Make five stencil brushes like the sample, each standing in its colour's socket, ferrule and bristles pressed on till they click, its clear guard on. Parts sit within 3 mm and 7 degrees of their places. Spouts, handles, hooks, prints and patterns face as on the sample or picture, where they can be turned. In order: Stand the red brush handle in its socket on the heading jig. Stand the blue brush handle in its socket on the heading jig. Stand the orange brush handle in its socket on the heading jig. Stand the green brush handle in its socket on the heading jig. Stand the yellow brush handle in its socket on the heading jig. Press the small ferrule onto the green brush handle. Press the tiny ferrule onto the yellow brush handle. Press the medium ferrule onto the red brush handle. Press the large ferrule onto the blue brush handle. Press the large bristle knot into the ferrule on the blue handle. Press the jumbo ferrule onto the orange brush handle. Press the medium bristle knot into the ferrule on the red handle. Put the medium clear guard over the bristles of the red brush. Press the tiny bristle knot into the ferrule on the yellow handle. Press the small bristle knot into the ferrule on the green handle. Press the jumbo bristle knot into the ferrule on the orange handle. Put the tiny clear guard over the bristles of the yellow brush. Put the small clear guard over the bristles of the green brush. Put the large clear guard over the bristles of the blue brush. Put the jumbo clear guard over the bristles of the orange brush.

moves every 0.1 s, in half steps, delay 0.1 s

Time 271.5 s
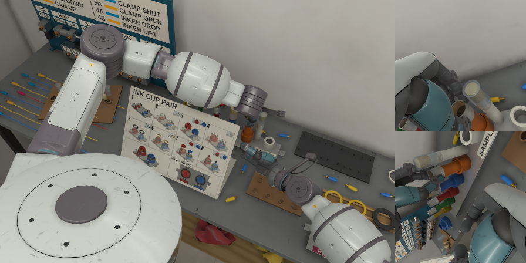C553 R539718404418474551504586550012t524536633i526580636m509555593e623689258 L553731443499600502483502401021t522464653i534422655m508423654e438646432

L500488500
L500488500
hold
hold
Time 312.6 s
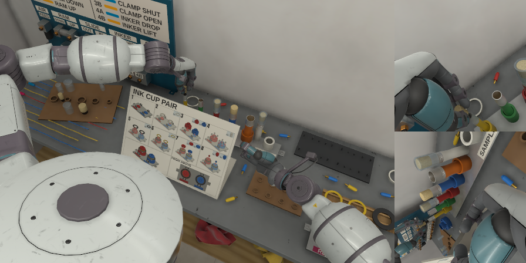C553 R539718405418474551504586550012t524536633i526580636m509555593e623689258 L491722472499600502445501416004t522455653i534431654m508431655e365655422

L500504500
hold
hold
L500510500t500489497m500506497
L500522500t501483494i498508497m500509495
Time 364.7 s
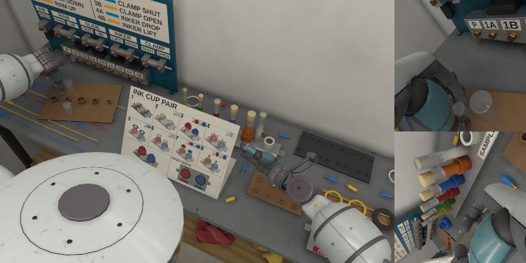C553 R539718405418474551504586550012t524536633i526580636m509555593e623689258 L352753507499600499558500418018t522463654i534425655m509424655e321663385

Lt501487496i499504498m499503498
Lt502481494i499505497m499505496
Li499507498
L500492500t501485496i499508498m500507497
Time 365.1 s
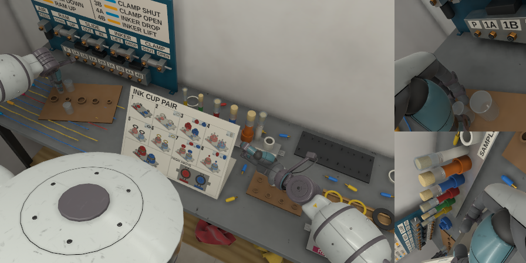C553 R539718405418474551504586550012t524536633i526580636m509555593e623689258 L352753507499600499558500418016t522460652i534424654m509424654e321663385

L501476498
L501452498i498509497
L500430500
L507414499500502500500
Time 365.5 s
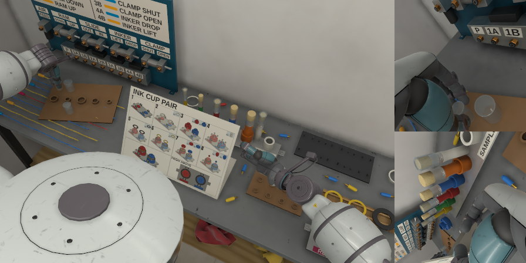C553 R539718405418474551504586550012t524536633i526580636m509555593e623689258 L352744507499600500557500418016t522460653i534425655m509424654e319662383

L518410494500504500500
L540418488500508500500e494502489
L562436483498512499500e500504496
L583456478498516499500
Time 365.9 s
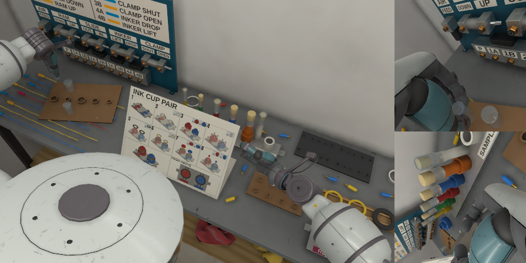C553 R538719404418474551504587550012t524536633i526580636m509555593e623689258 L359728504500600500553500415016t521460653i534425655m509424654e318663380

L597466476500518500500
L606476471500520500500
L608476470498522499500
L608476470498522499500
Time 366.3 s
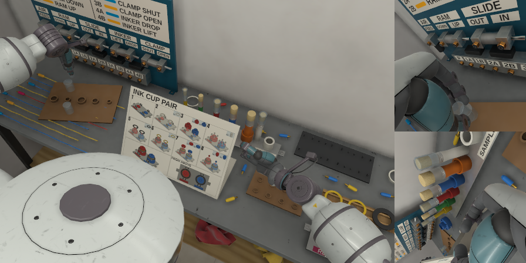C553 R539718405418474551504586550012t524536633i526580636m509555593e623689258 L380721498500600500540500409016t521460653i534425655m509424654e319662383

L608474470498522499500
L610476470498522499500
L610476470500522500500
L607476471500522500500e526488537
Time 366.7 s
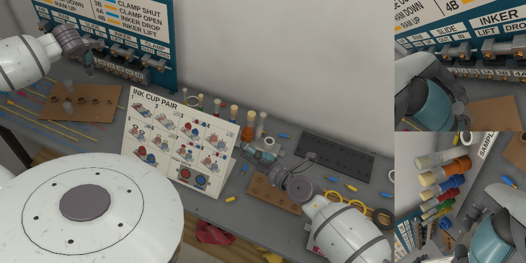C553 R539718405418474551504586550012t524536633i526580636m509555593e623689258 L406715491499600500524501403016t521460653i534425655m509424654e324661389

L608474470498522499500e529484538
L610474470498522499500e532482542
L610478470498522499500e536482543
L609474472501522498500e542480544
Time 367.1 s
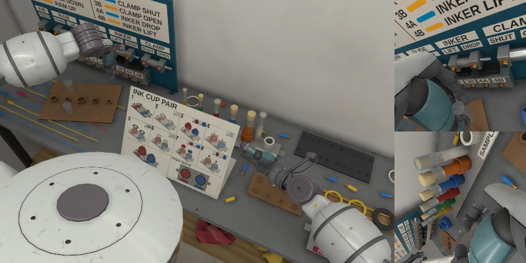C553 R539718405418474551504586550012t524536633i526580636m509555593e623689258 L429710485499600500508500400016t521460653i534425655m509424654e331657397

L608472470501522498500
L608474470500522500500
L608474470498522499500
L608474470498522499500
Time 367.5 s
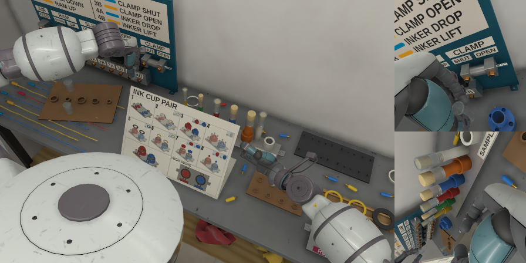C553 R539718405418474551504586550012t524536633i526580636m509555593e623689258 L451705479499600500492500400016t521460653i534425655m509424654e341653407

L608476470500522500500e558476544
L608476470500522500500e560472543
L608474470501522498500e565474541
L608474470499522497500e568478539
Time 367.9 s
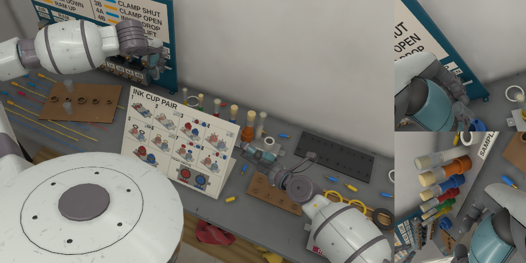C553 R539718405418474551504586550012t524536633i526580636m509555593e623689258 L474700473499600500476500403016t521460653i534425655m509424654e354648416

L610474470499522497500e571478538
L604478470500520500500e571480537
L597480471500518500500e567482531
L584492477500516500500e561488526
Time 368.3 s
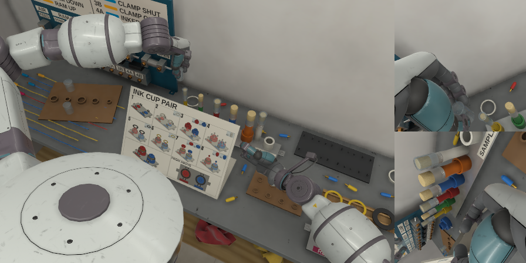C553 R539719405418474551504587550012t524536633i526580636m509555593e623689258 L493696467499600500464500407016t521460653i534425655m509424654e369644423

L571514482501514498500e548498520
L549546486501510498500e537510516
L525562493498506499500
L507562499
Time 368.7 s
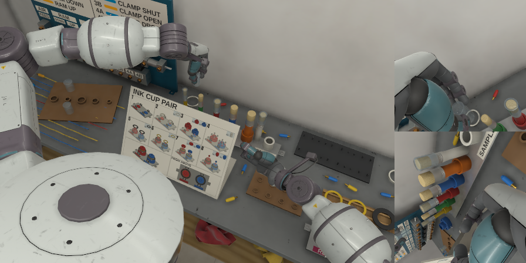C553 R539718405418474551504586550012t524536633i526580636m509555593e623689258 L504704464499600500457499410016t521460653i534425655m509424654e378645427

L500552500
L500532500501500498500
hold
L498502499
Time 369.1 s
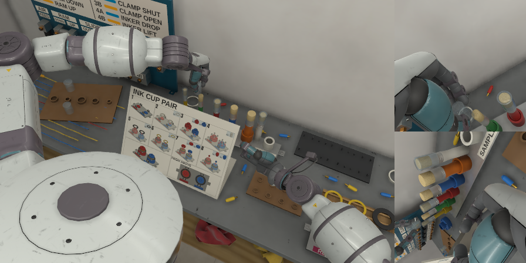C553 R539718405418474551504586550012t524536633i526580636m509555593e623689258 L504710464499600500457499410016t521460653i534425655m509424654e378649427

hold
hold
L506506500501500498500
L513510501502500496500
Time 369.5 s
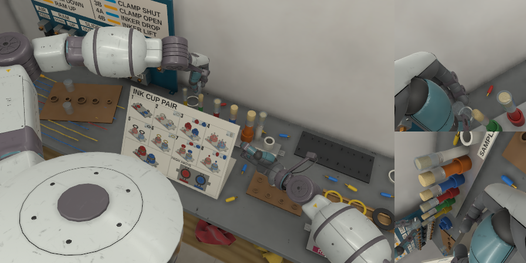C553 R539718405418474551504586550012t524536633i526580636m509555593e623689258 L505711464500600500457500410016t521460653i534425655m509424654e378649427

L515512500
L513510501502500496500
L506512500
L500514500
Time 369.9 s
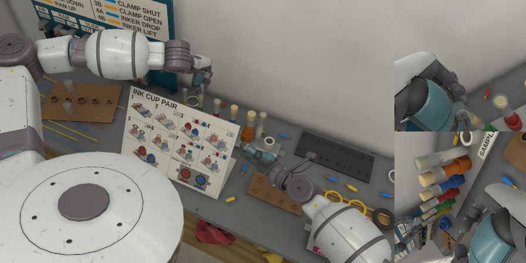C553 R539718405418474551504586550012t524536633i526580636m509555593e623689258 L507713464502600501457502410016t521460653i534425655m509424654e379650428

L500520500e502500501
L500526500
L500530500
L500536500
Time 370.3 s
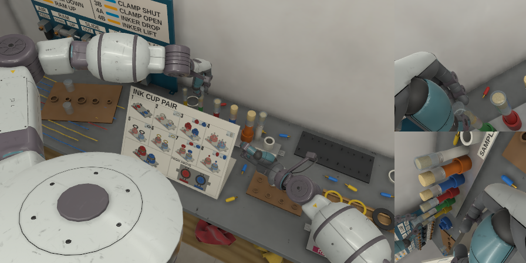C553 R539718405418474551504586550012t524536633i526580636m509555593e623689258 L507718464502600501457502410016t521460653i534425655m509424654e379651428

L500542500
L500544500t503485496m500507498
L500538500
L500532500
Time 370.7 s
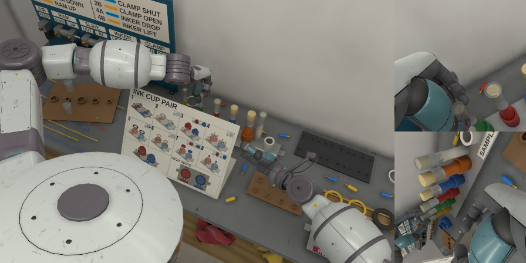C553 R539718405418474551504586550012t524536633i526580636m509555593e623689258 L507725465502600501457502410015t522460653i534425654m509424654e380655428

L500524500
L500522500499500502500t501485496
L500512500e504494502
L498502499
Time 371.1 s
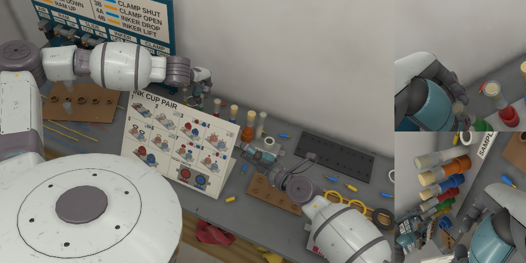C553 R538718404418474551504586550012t524536633i526580636m509555593e623689258 L507725464502600502457503410015t522460653i534425654m509424654e380655428

L498496499
L500490500
L500490500
hold
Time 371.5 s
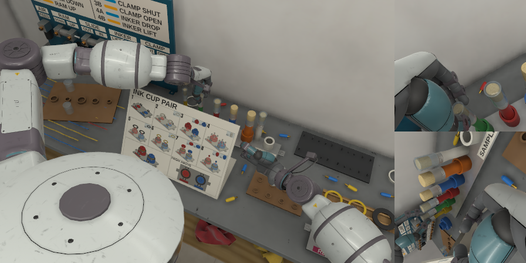C553 R539718405418474551504586550012t524536633i526580636m509555593e623689258 L507724465502600501457502410016t522461653i534425654m509424654e380654428

hold
hold
L500504500
L500508500
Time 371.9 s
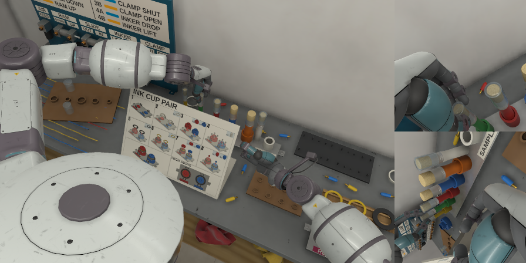C553 R539718405418474551504586550012t524536633i526580636m509555593e623689258 L507724465502600501457502410016t522461653i534425654m509424654e380654428

hold
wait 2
Lt501492498i499504499m500504499
Lt500501500i500501500m500501500
Li500499500m500499500
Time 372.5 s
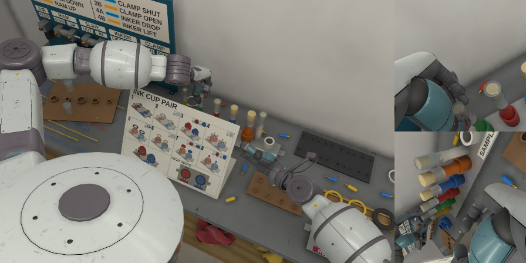C553 R539718405418474551504586550012t524536633i526580636m509555593e623689258 L507725464502600501457502410017t522462653i534424655m509424655e380654428

hold
Lt500500499i500499500m500499500
Lt500501500i500499500m500499500
Lt500505500i500495500m500494500
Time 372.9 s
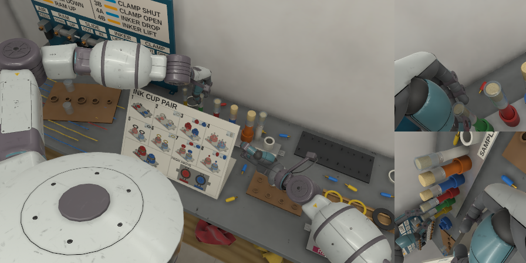C553 R539718405418474551504586550012t524536633i526580636m509555593e623689258 L507725464502600501457502410021t522464653i534422655m509422655e380654428

Lt500508500i500491499m500489499
Lt500508500i500491500m500491500
hold
Lt500502500
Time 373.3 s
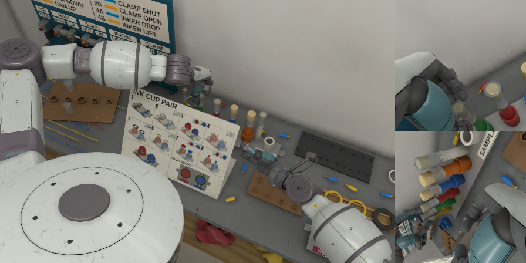C553 R539718405418474551504586550012t524536633i526580636m509555593e623689258 L507725464502600501457502410039t521472653i534413655m509412654e380654428

Li500499500
L500492500
L500476500
L500454500
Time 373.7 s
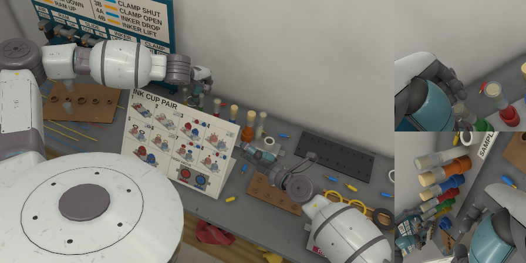C553 R539718405418474551504586550012t524536633i526580636m509555593e623689258 L507723465502600501457502410039t521472653i534412654m509412655e379654428

L498434499e497472497
L489424500497498503500e492464494
L472428504493494506500e486468492
L452450506489490511500e482474490
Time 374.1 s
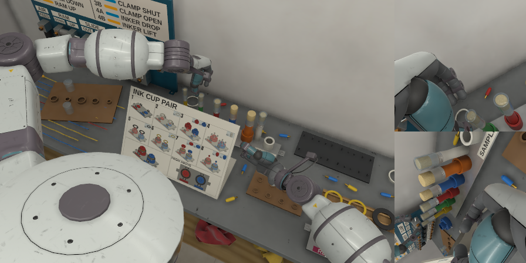C553 R539718405418474551504586550012t524536633i526580636m509555593e623689258 L504708465500600499458499409039t521472653i534412654m509412655e378648427

L435482510483486515500e478486491
L422504511480482517500e476494490
L410516512478480521500e474496489
L401516513478478521500
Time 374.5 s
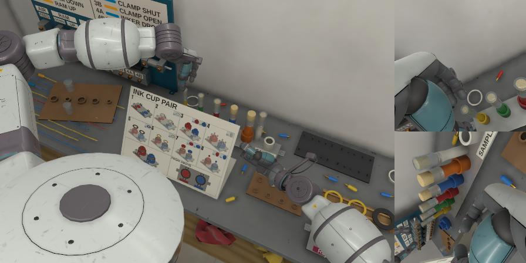C553 R539718405418474551504586550012t524536633i526580636m509555593e623689258 L488707466490598486470483406039t521472653i534412654m509412655e372645425

L393526512481476520500
L389526512484476517500
L387524511489476517500e447510476
L385524510494476515500e443508472
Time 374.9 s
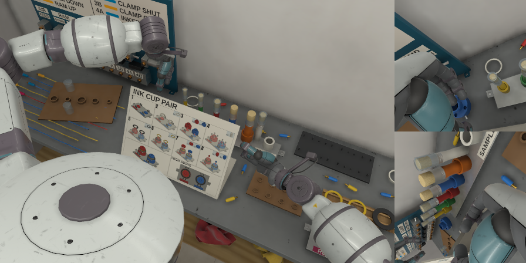C553 R539718405418474551504587550012t524536633i526580636m509555593e623689258 L462712468481594471492469405039t521472653i534412654m509412655e363648421

L385522510499476513500e439514465
L385522510504476510500e436516462
L388520509505478509500e435514458
L387526507504478510500e436520456
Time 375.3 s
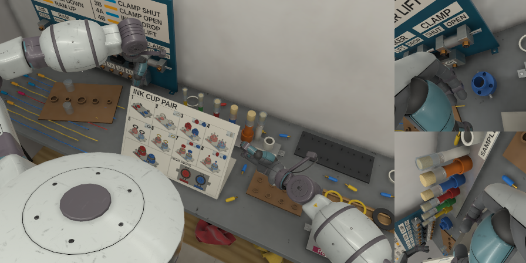C553 R539718404418474551504587550012t524536633i526580636m509555593e623689258 L439717469481593469510471405039t521472653i534412654m509412655e349651412

L386522508504476510500e442520458
L386524508505476509500e445518455
L388524509506478507500
L388516507508478506500
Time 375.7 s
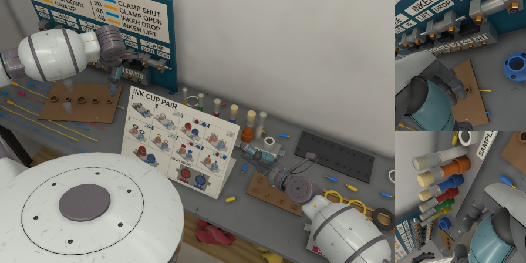C553 R539718405418474551504586550012t524536633i526580636m509555593e623689258 L418721471481593470525475407039t521472653i534412654m509412655e336655402

L385522506512476503500
L383522505516476498500
L383522505519476495500
L386520502523476492500
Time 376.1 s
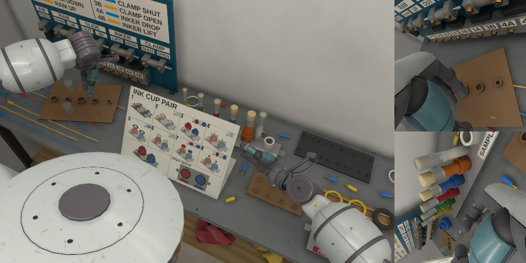C553 R539718405418474551504586550012t524536633i526580636m509555593e623689258 L391726472488597478543485411039t521472653i534412654m509412655e323661388

L393518503526478489500
L402524502527480487500e446530406
L410538501524482489500
L432554502521486491500
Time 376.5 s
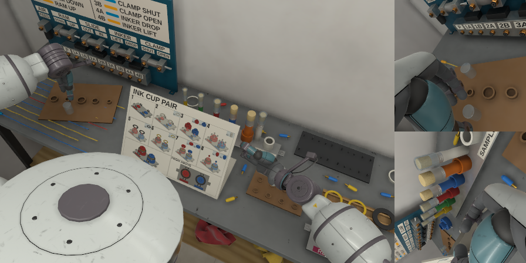C553 R539718404418474551504586550012t524536633i526580636m509555593e623689258 L374731473497600493554495416039t521472653i534412654m509412655e312666369

L454568500513490495500
L478568501507494499500
L493554501
L502532501e502508501
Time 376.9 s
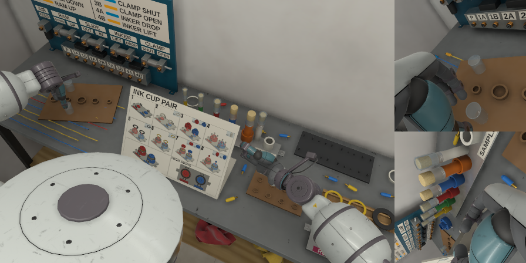C553 R539718405418474551504586550012t524536633i526580636m509555593e623689258 L368745474500600499558500418039t521472653i534412654m509412655e310667365

Le500508500
hold
hold
L500500500
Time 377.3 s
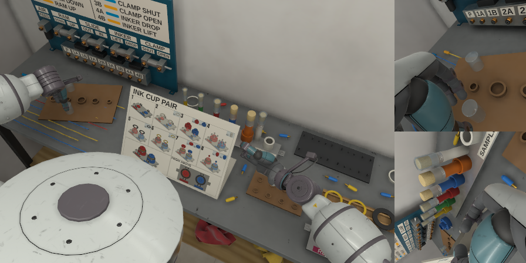C553 R539718405418474551504586550012t524536633i526580636m509555593e623689258 L368745474500600499558500418039t521472653i534412654m509412655e310668365

L501504507
L504508517
L505516519
L505526515
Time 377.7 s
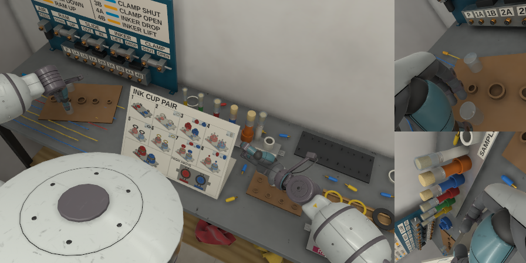C553 R539718405418474551504586550012t524536633i526580636m509555593e623689258 L368748477500600499558500418039t521472653i534412654m509412655e311667368

L501530507
L501528503
L500522500
hold
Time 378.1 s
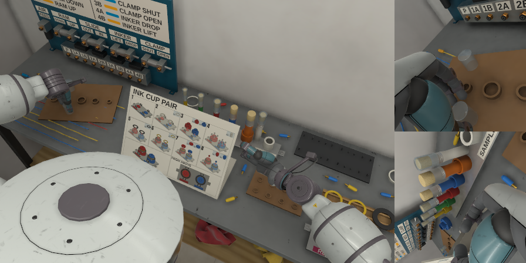C553 R539718405418474551504586550012t524536633i526580636m509555593e623689258 L369753477499600499558500418039t521472653i534412654m509412655e312666371

hold
hold
Lt500497500i500503500m500504500
Lt500495500i500505500m500505500
Lm500505500
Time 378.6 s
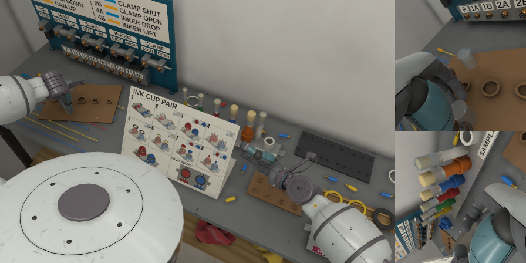C553 R539718405418474551504586550012t524536633i526580636m509555593e623689258 L369753477500600499558500418034t522470653i534415655m509415655e312666371

Lt500496500i500505500m500505500
Lt500497500i500505500m500505500
Lt500501500i500505500m500502500
Li499500500
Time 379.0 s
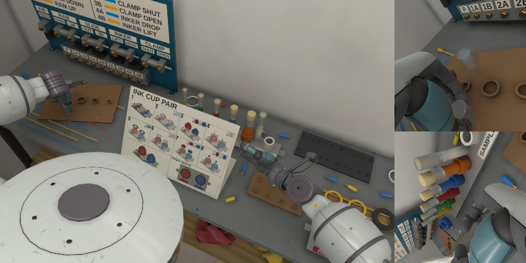C553 R539718405418474551504586550012t524536633i526580636m509555593e623689258 L369753477500600499558500418028t521468653i534421655m510419655e312666371

Lt500493498i499502499m499503498
Lt501486497i499504499m499506498
Lt501485497i500506499m499506498
L500492500i500506498m500507498
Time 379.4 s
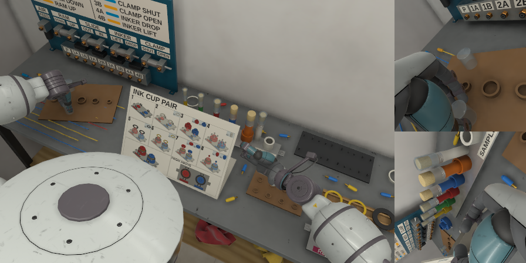C553 R539718405418474551504586550012t524536633i526580636m509555593e623689258 L369753477500600499558500418025t522465653i533420655m509420654e312666371

L500476500t501486497i499507498
L500452500m500508497
L500428500
L506414500500502500500e492506484
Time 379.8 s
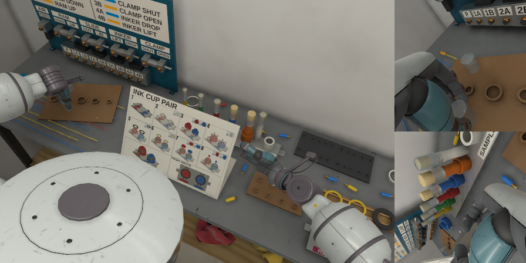C553 R539718405418474551504586550012t524536633i526580636m509555593e623689258 L369742477500600500558500418025t522465653i534421654m509420654e311666368

L521410502500504500500i499507498e499506497
L543420507500506500500t501485496i499508498
L566438513500508500500
L588458518498512499500
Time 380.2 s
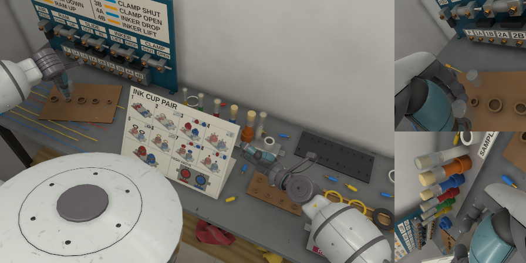C553 R539718404418474551504586550012t524536633i526580636m509555593e623689258 L379727479500600500553500415024t522465653i534421654m509420654e312666371

L604470520498514499500
L611476519500516500500
L614478513500516500500
L614478509500516500500
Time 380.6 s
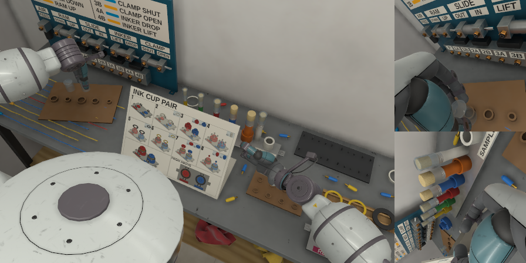C553 R539718405418474551504586550012t524536633i526580636m509555593e623689258 L402721482500600499544500410024t522465653i534421654m509420654e321661385

L615478505500516500500
L615476501500516500500
L614474496500516500500e552474561
L614476492500516500500
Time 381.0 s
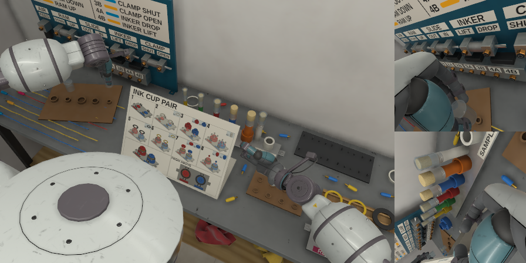C553 R539718405418474551504586550012t524536633i526580636m509555593e623689258 L423717482499600499534500406024t522465653i534421654m509420654e332657399

L614474487501516498500
L612476482499518497500
L613476480500518500500e563474551
L613476480500516500500e570468551
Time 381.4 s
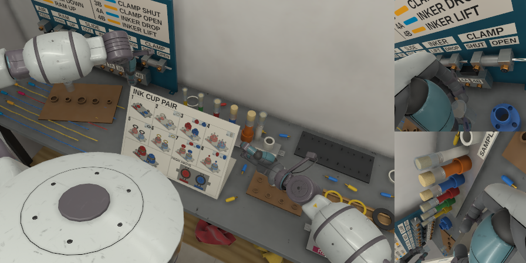C553 R538718405418474551504586550012t524536633i526580636m509555593e623689258 L449711479499600500521500402024t522465653i534421654m509420654e345652410

L614474481500516500500
L613476480500516500500
L613474480501516498500
L611478479499518497500e575472538
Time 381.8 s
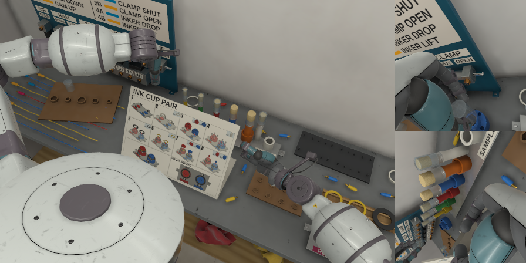C553 R539718405418474551504586550012t524536633i526580636m509555593e623689258 L470707475499600500511500401024t522465653i534421654m509420654e361647420

L611476477499518497500
L610474470500516500500
L610476466500516500500
L610476461500516500500e582476526
